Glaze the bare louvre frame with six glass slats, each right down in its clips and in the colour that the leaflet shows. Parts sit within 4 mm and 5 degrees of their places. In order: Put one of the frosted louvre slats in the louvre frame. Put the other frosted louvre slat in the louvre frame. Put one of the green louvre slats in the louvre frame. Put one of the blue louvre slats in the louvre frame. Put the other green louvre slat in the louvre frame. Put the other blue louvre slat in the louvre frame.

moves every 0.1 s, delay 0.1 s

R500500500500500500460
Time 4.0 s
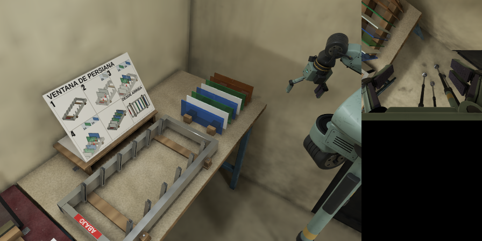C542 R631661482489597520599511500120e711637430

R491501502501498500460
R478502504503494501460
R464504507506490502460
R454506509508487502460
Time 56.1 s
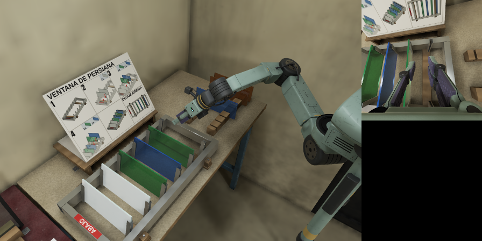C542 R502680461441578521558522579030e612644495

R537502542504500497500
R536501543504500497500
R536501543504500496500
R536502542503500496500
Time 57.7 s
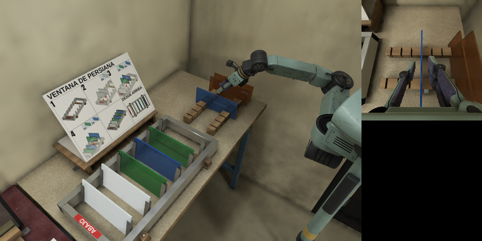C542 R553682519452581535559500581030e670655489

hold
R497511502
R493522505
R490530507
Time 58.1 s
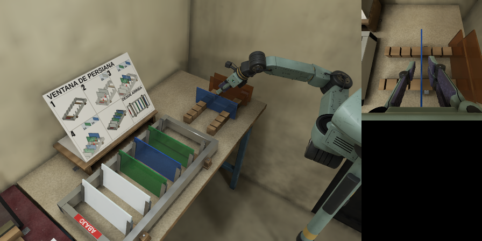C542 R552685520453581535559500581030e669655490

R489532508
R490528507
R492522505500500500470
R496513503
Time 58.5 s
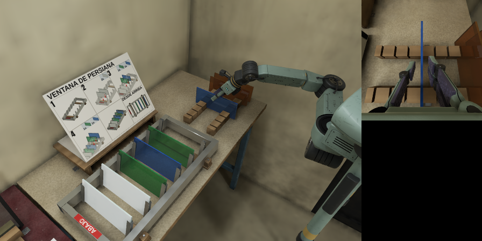C542 R548698523453581535559500581030e666661492

R499505501
R500501500
hold
hold
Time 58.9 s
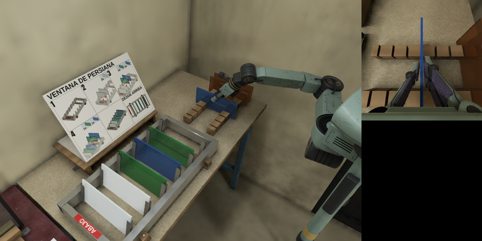C542 R547700524453581535559500581005e665663493

hold
hold
hold
R500487500
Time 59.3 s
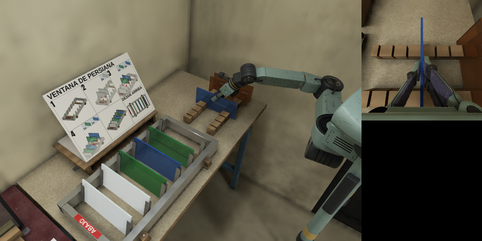C542 R547700524453581535559500581005e665663493

R500473500
R500458500
R499451499
R495446494500500501500
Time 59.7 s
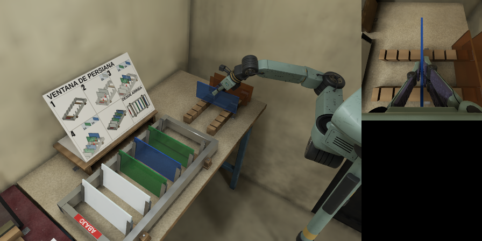C542 R547687524453581535559500581005e664658493

R490450487499500502500
R481465473497500503500
R472481461496500503500
R467494454495500503500
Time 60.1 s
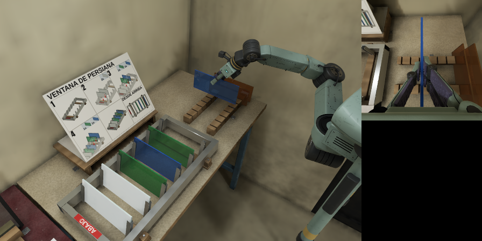C542 R541670515451581532559504581005e659648492

R466498454495500504500
R466499453495500505500
R467499455495500504500
R467500453494499504500
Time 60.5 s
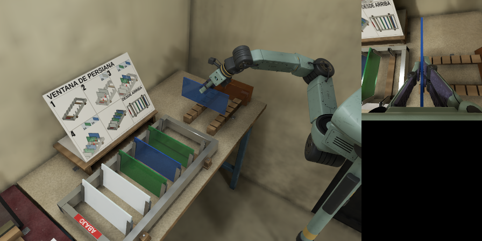C542 R526669496446580527559513580005e647643494

R467500454495499504500
R467501454495500504500
R468503456495500503500e464498501
R476511466496500503500
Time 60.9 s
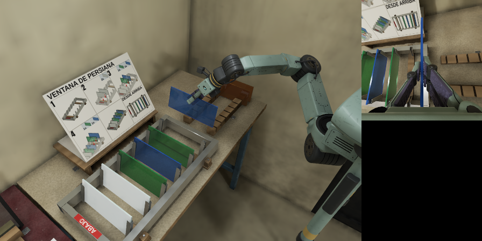C542 R512670476442579520558522578005e632640495

R486517480
R495512492
hold
hold
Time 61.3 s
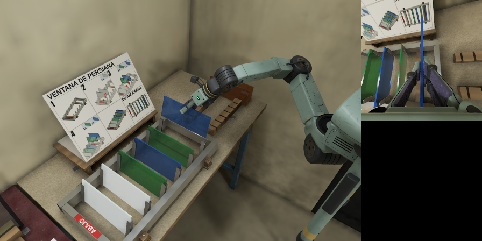C542 R506675468441578519558525578005e623641495

hold
hold
R499507499
R498514497
R498516496
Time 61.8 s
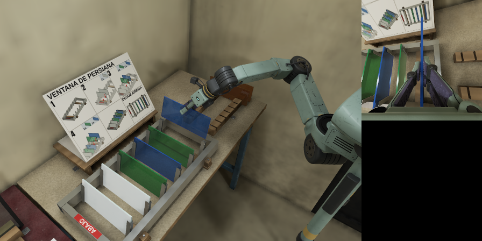C542 R506677468441578519558525578005e623642496

R498514496
R498517495
R497522495
R496527494
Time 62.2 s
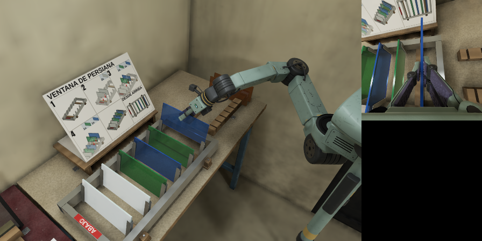C542 R505686466441578519558525578005e621645496

R496529494
R496525494
R497518496
R498512497
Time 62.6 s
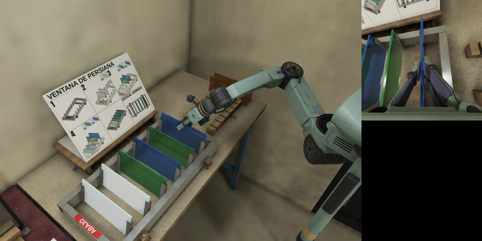C542 R503696464441578519558525578005e618649497

R499509498
hold
R500502499
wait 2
R500501499500500500524
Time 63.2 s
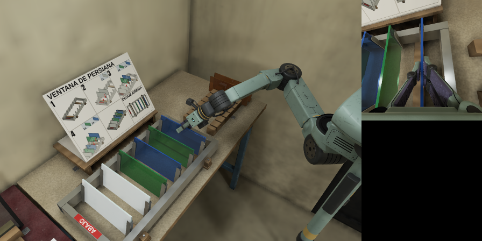C542 R503699464441578519558525578005e617651497

hold
R500500500
hold
hold
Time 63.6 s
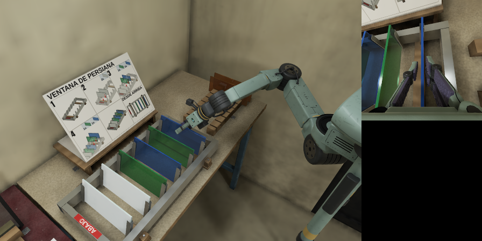C542 R503699463441578518558525578022e617651497

R501497500
R502487502
R505476505
R509465506
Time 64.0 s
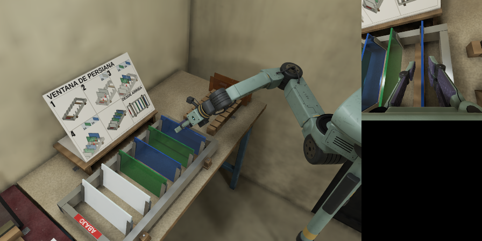C542 R503695464440578518558525578030e618650497

R515458504
R523459497
R530465490
R533470485
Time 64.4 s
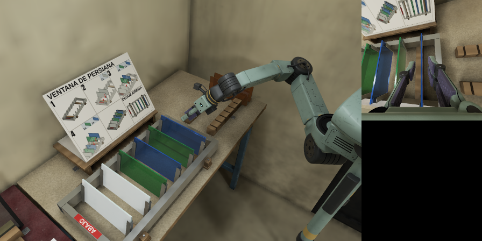C542 R511679464440578518557525578030e625643496

R534474484
R529480486
R520487490
R510494494
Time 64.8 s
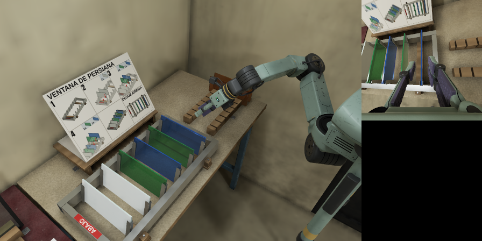C542 R524668458440578519557525578030e635638494

hold
hold
R500500500
hold
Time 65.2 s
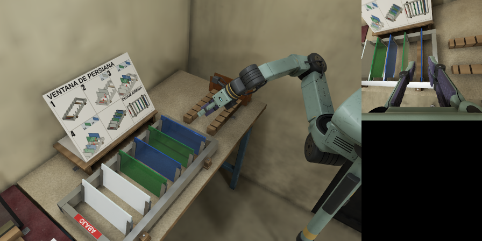C542 R526667457441578519558525578030e636637494

hold
hold
hold
hold
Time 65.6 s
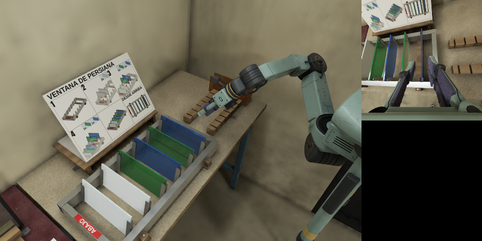C542 R526667457441578519558525578030e636637494

hold
hold
hold
hold
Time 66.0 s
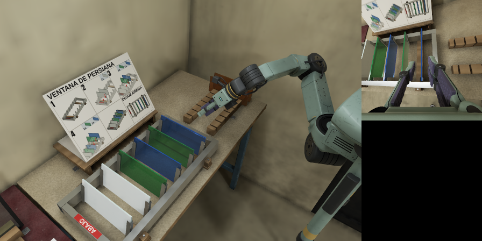C542 R526667457441578518558525578030e636637494

done
